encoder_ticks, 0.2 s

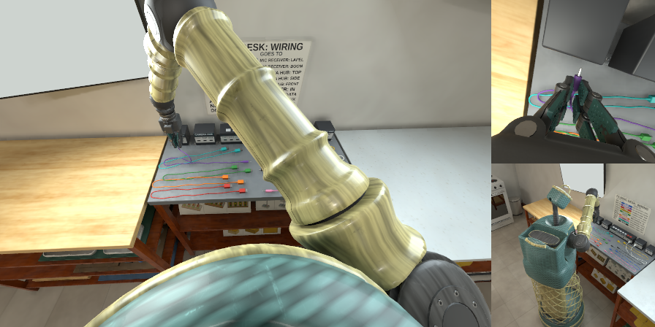R joints 120 -14 6 74 1 -45 35, 880 -8 79, 0 0 -100, -36 -93 0, 11. Torso joints 657. Base. Head -24 49. Camera 121 -32 702, 60 -27 -75, -40 -91 0
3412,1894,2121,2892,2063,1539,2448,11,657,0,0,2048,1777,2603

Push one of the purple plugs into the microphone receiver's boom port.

3388,1894,2116,2881,2062,1556,2447,0,657,0,0,2048,1778,2603
